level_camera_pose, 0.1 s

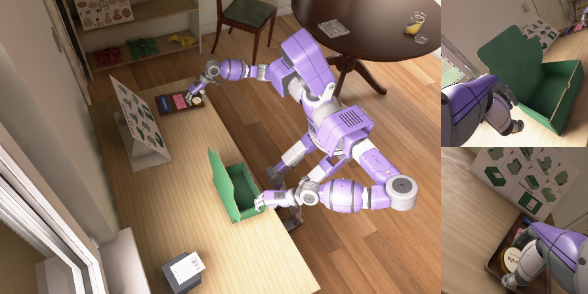R -97 1352 1331, 1 100 1, -93 1 -37, 58, tips 15 9 125, 23 83 126, 6 81 125, -10 40 61. L 218 1223 622, -21 98 3, 97 21 -14, 31, tips 15 -24 124, 21 -70 125, 4 -70 125, -13 -71 122. Base. Camera 1377, 2 80 60, 100 -3 0
R476838583501600501407501463058t500500500i500500500m500500500r500500500 L554806405479598503597521486031t500500500i500500500m500500500r500500500 B500500500

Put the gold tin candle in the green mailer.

R475838583500600500407500463041t500507500i500498500m500498500r500501497 Lt501500500
